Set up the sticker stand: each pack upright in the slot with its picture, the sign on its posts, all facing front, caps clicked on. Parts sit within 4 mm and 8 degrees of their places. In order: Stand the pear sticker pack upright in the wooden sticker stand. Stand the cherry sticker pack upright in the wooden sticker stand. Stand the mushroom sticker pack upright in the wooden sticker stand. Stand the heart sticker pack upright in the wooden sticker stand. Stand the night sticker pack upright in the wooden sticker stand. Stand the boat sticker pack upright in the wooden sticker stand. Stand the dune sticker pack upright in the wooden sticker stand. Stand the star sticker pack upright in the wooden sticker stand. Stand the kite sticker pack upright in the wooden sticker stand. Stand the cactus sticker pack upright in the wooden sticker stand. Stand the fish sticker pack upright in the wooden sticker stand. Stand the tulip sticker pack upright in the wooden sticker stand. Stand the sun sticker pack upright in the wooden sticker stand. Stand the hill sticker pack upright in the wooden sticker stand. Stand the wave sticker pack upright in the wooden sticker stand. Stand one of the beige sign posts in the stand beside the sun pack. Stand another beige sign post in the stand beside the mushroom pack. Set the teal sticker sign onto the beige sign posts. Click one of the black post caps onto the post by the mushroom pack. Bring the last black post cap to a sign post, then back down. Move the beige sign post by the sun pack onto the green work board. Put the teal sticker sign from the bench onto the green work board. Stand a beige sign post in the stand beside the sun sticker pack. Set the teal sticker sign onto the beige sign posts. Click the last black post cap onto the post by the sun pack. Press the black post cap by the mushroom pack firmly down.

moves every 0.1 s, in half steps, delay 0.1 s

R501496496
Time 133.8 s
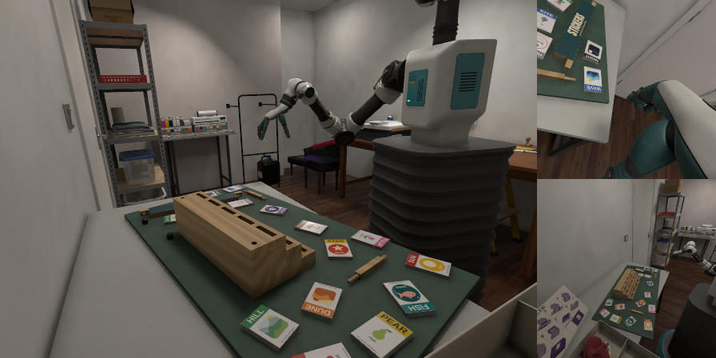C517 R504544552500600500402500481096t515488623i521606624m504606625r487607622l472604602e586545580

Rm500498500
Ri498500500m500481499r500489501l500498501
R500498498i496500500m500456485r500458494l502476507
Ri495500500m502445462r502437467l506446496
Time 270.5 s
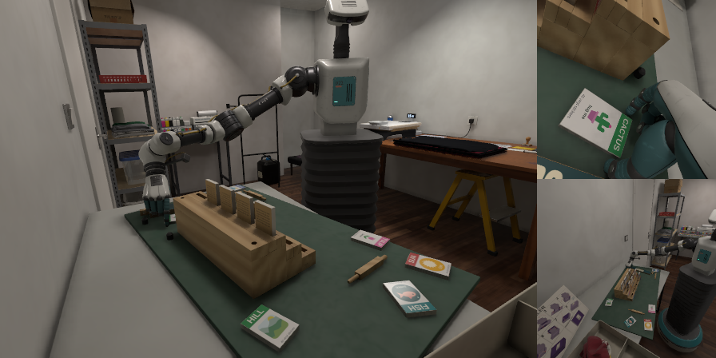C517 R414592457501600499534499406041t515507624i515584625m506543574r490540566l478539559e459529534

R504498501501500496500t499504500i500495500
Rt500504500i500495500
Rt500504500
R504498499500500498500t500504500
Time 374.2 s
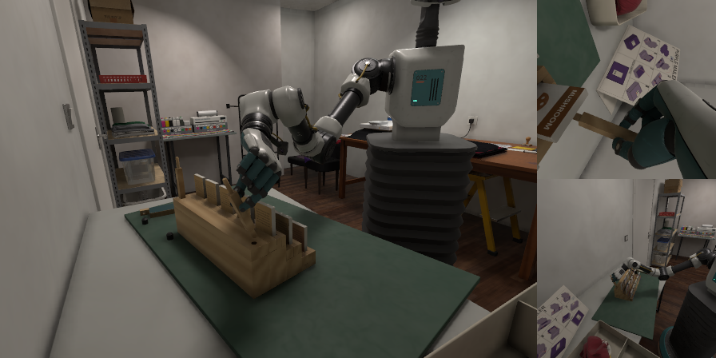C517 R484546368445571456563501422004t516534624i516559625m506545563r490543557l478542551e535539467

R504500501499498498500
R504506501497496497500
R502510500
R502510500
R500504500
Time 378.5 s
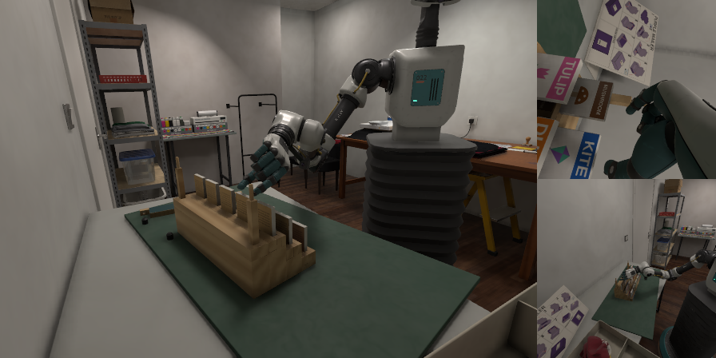C517 R483547396427561468527481405045t515506624i515588626m507543574r490540565l478539558e534554501

R444496583488564460500
R440500582485564463500l501500501
R434498580482566464500
R429500585480568466500
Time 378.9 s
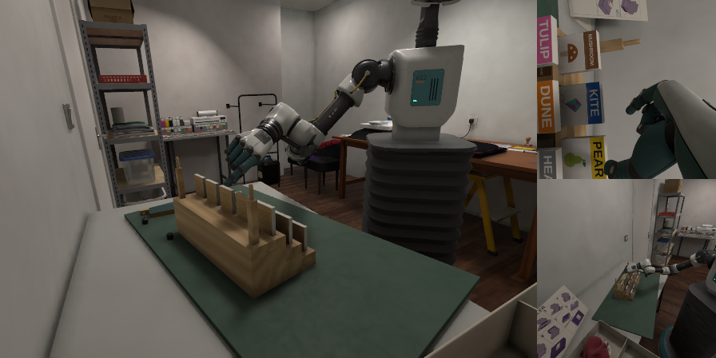C517 R472548410434574488486472405045t515506624i515588626m507543574r490540566l479539560e526547510

R426500586479568468500
R430504589481568470500
R435506593481570470500
R441512594482572473500
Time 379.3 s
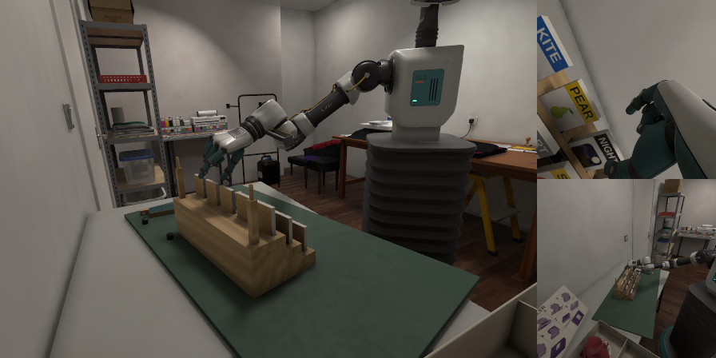C517 R459549428449586504440468426045t515506624i515588626m507543574r490540566l479539560e517535520

R451518595484574475500
R457524596487576478500
R463528596486576482500
R467530595485576486500
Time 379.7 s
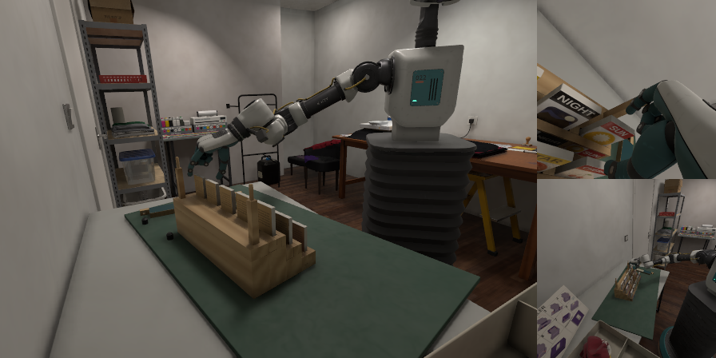C517 R450554446468593515409474467045t515506624i515588626m507543574r490540566l479539560e512525525

R470532593484578490500
R471534590483578494500
R472536586480578497500
R470536583479576501500
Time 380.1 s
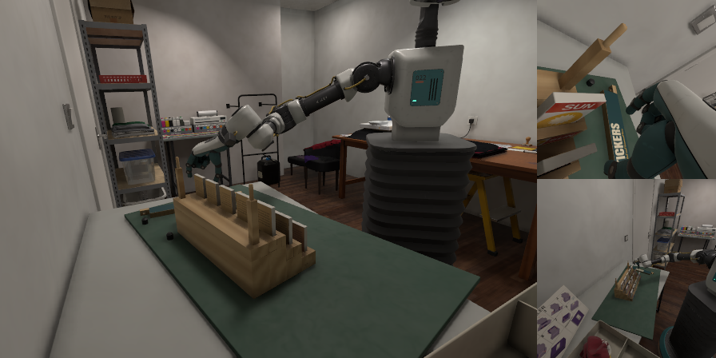C517 R444562464482597517404478520045t515506624i515588626m507543574r490540566l479539560e512524525

R467536578476576504500
R465540573474574506500
R462540567471572509500
R461540562468570510500
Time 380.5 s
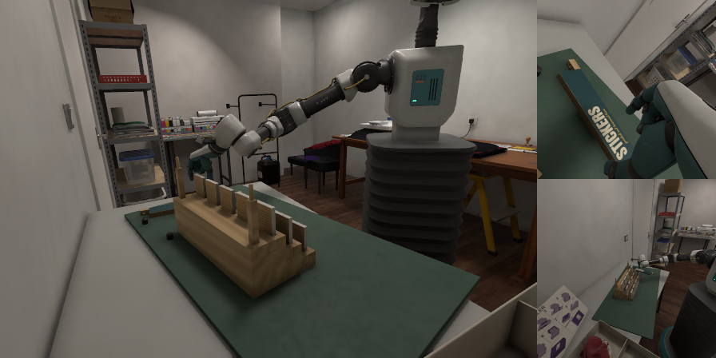C517 R437570478485599508427484566045t515506624i515588626m507543574r490540566l479539560e512527523

R468540552472560511500
R475540541477548511500
R484540529483534508500
R492536516491522504500
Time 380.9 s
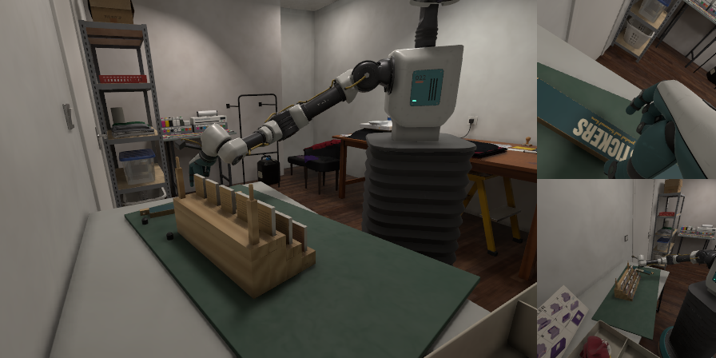C517 R430579486479598497456494590045t515506624i515588626m507543574r490540566l479539560e514530519

R500526508
R501514502
R504504501500500502500
hold
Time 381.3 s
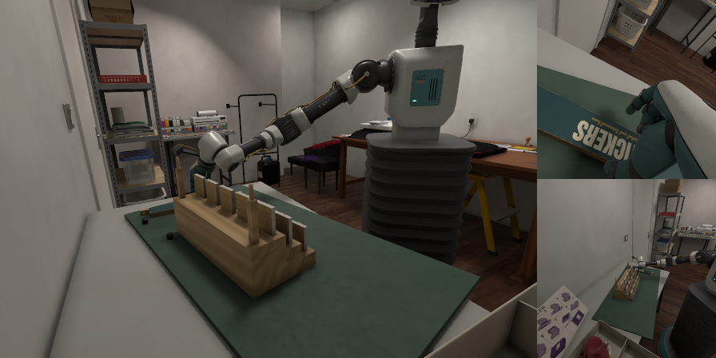C517 R430583487479598497459494591045t515506624i515588626m507543574r490540566l479539560e515533516

R504496501
hold
hold
R502504500
R502512499
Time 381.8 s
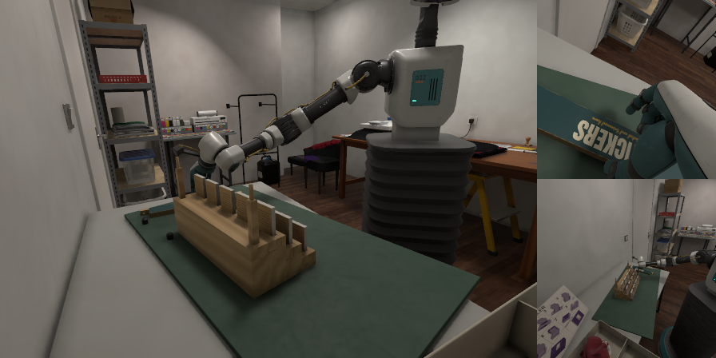C517 R430583487479598496459494591045t515506624i515588626m507543574r490540566l479539560e515533517

R504522499
R504526499
R504526501
R504522499
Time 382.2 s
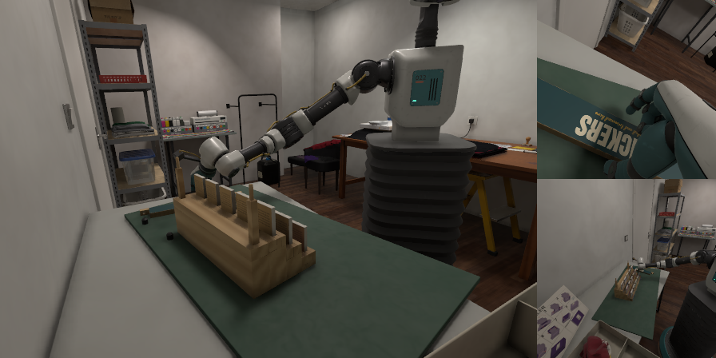C517 R430588487479598496459495591045t515506624i515588626m507543574r490540566l479539560e517536514

R504514501
R504508501
hold
R502496500
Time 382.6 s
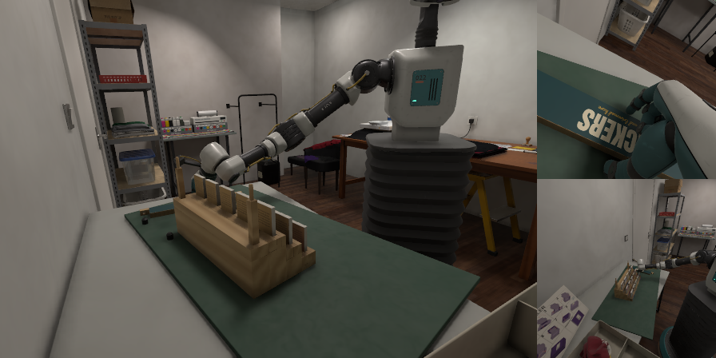C517 R430591487479598496459494591045t515506624i515588626m507543574r490540566l479539560e518537512

hold
hold
hold
R504496501500500498500t500512500i500490499
hold
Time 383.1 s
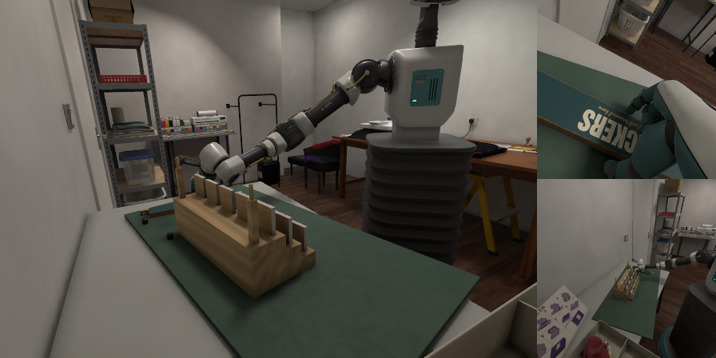C517 R430591487479598496459494591045t515506624i515587626m507543574r490540566l479539560e518537512

R504496501502500499500t500505500i500495500
R504496501502500499500t501508500i501492500m500500499r500500499l500500499
Rt502522497i503478497m500500497r500500497l500500498
R502496500501500496500t503534491i504467491l500500497
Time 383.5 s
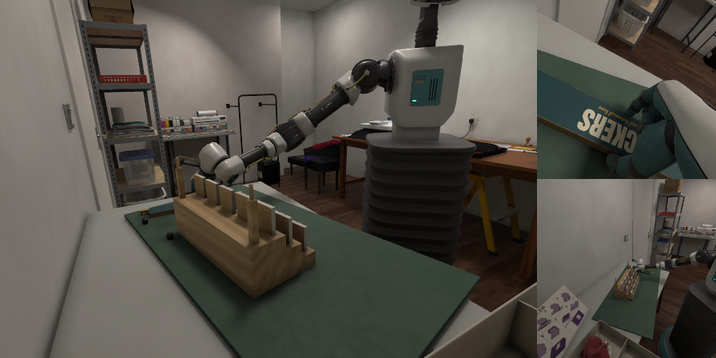C517 R430591487480598498459494591033t515514625i515580626m507543573r490540566l479539559e518537511

Rt502534491i503467491m500500497r500500497
Rt503537489i504464489m500500497r500500497l501501497
R504490501t502534490i504466490m500500497r500500497
R504482499500500498500t502530493i504470493m500500497r500500497l501501498
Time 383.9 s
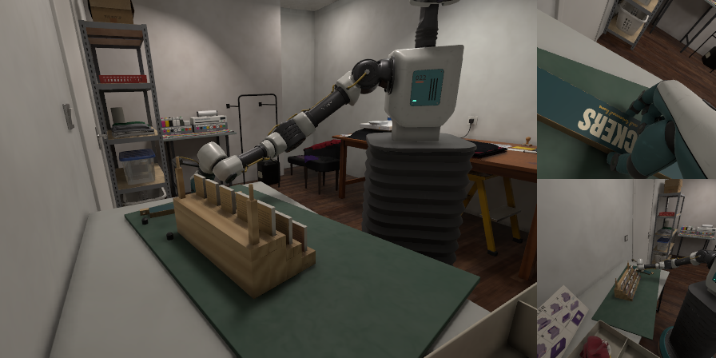C517 R430591487482598498458494591031t515516625i515579625m507544569r490540562l479540555e518537510

R502466499t501525495i502475495m500500497r500500497l500500498
R501450494500496498500t501521496i502479496m500500497l500500498
R498436491502492499500t501517497i502483497m500500497r500501497l500500498
R496428484503488497500t501514498i502486498l500501498
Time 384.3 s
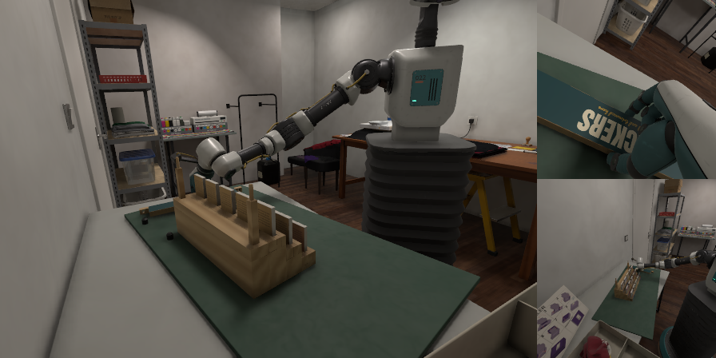C517 R429585486483599498457494590032t515515625i515579625m507544565r490540559l479540553e516534512

R495418480506484493500m500501498
R496414476506480491500t501519497i501481497r499501499l500501499
R498410477506476491500t502525495i502476495m500501499r499502499
R500410475506476491500t502527494i502474494
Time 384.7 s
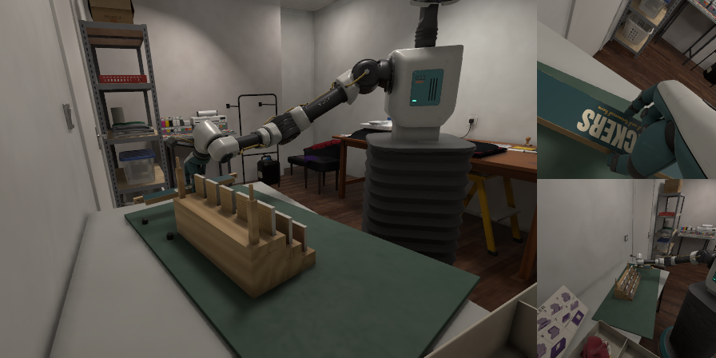C517 R428569481488599500445493583032t515515625i515579625m507545563r490542556l478541551e512528511

R501408480508474492500
R503408480508474492500t502526495i503475495
R504408483508472492500t502525495i503476496
R509410482509472490500t502524495i503477496
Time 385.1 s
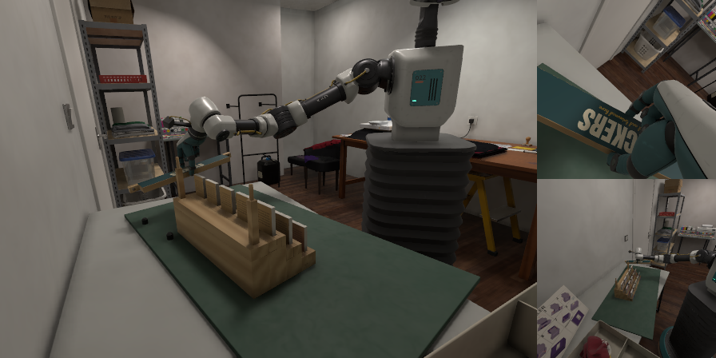C517 R428554478493600504433493574032t515515625i515579625m507545563r490542556l478541551e509523510

R512410485511470490500t501523496i502478496
R515410483511468490500t501522496i502479496
R516412486510466492500
R518416486510464492500
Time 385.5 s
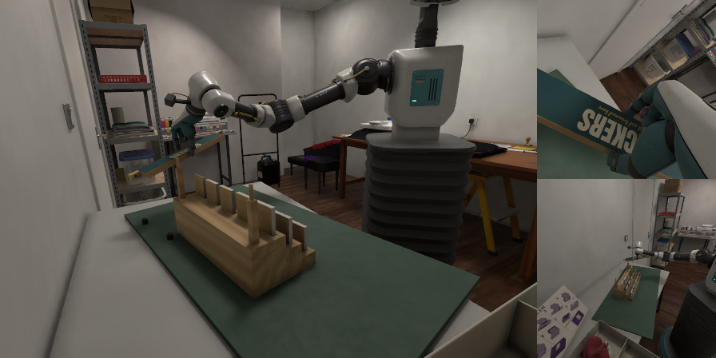C517 R430535474499599510417493555032t515515625i515579625m507545563r490542556l478541551e507517509

R518420488512460493500t501521496
R519426488515460491500
R520434487515460491500
R521442483516458494500
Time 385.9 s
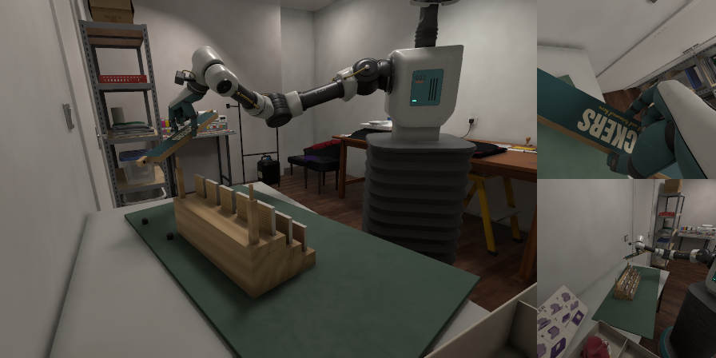C517 R433521472500598519405494531032t515515624i515579625m507545563r490542556l478541551e506513508

R521450483516458494500t501522496
R519456484517458496500
R519462484517458496500
R517468482517460496500
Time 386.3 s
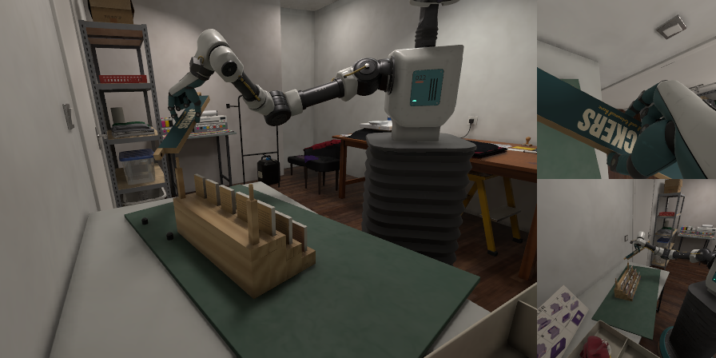C517 R436514469497596529400495506032t515515624i515579625m507545563r490542556l478541551e506512507

R518474480519460497500
R518480478519460497500
R517486475521460497500
R516490477519462499500
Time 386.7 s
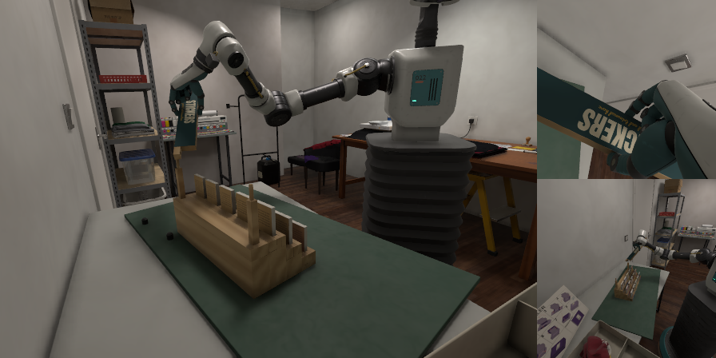C517 R439510466490592539402498479032t515515624i515579625m507545563r490542556l478541551e506513504

R510494484513474499500
R505494495
hold
hold
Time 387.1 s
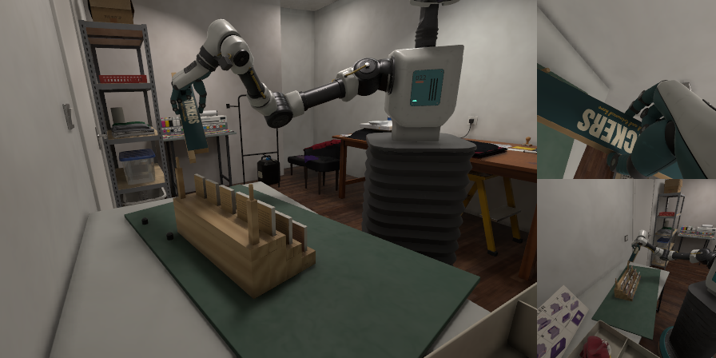C517 R440509463484588544406501465032t515515624i515579625m507545563r490542556l478541551e506514503

R509496490508486500500
R514496479519472499500
R518500470523462498500
R518502470525460498500
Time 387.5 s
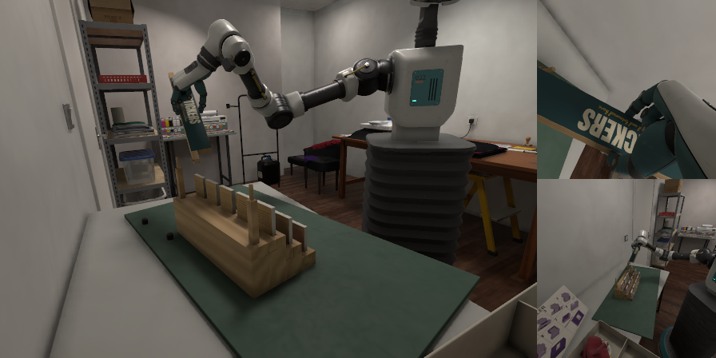C517 R441509461479585548411504454032t515515624i515579625m507545563r490542556l478541551e507516499

R518504472525462500500
R518506472525462498500
R518508470525462498500
R519510468525462498500
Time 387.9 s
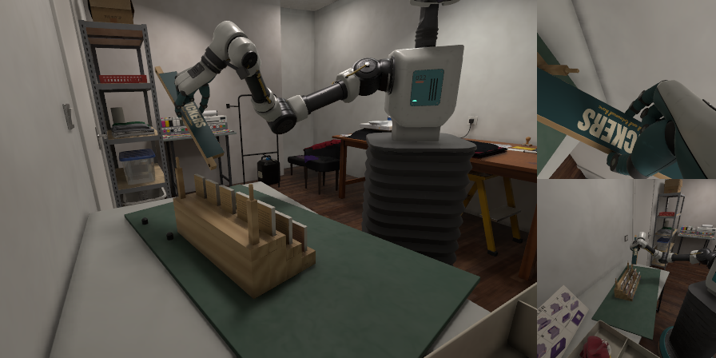C517 R443511456467577555426515435032t515515624i515579625m507545563r490542556l478541551e510520495

R521512468525462498500
R520512470525464498500
R520510470527464499500
R520510470528464497500
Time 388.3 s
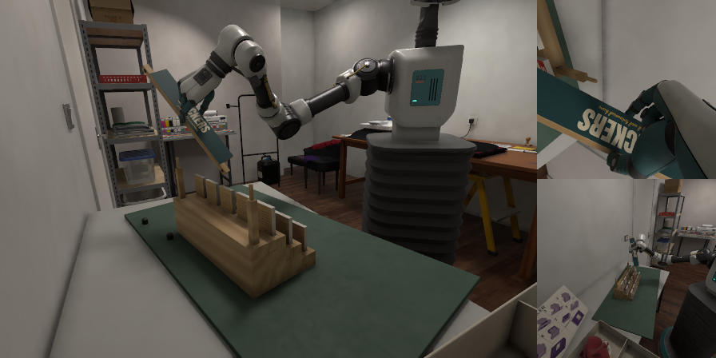C517 R446514450453567557444528422032t515515624i515579625m507545563r490542556l478541551e513524490

R522510471528464497500
R522510471526464496500
R522510471526464496500
R520508472526462496500
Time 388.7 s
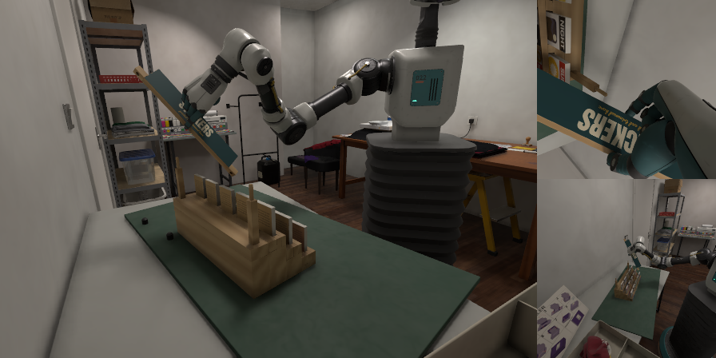C517 R449516443441558556464544417032t515515624i515579625m507545563r490542556l478541551e516527484

R520508472526462496500
R519504474526462496500
R520504472526462496500
R520502472526462496500
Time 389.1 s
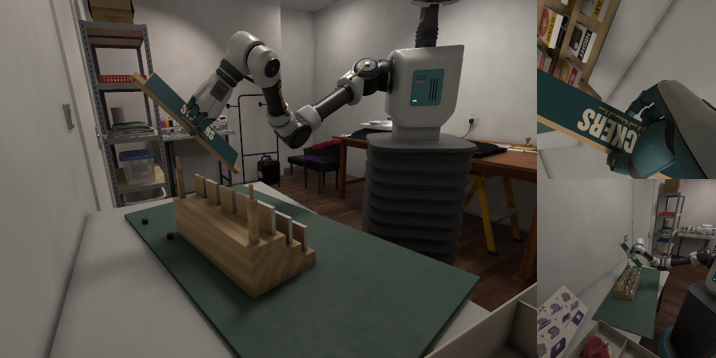C517 R451518438429550549487559420032t515515624i515579625m507545563r490542556l478541551e519529479

R517502473524462496500
R517502475524462496500
R515500475523462498500
R513500474523462498500
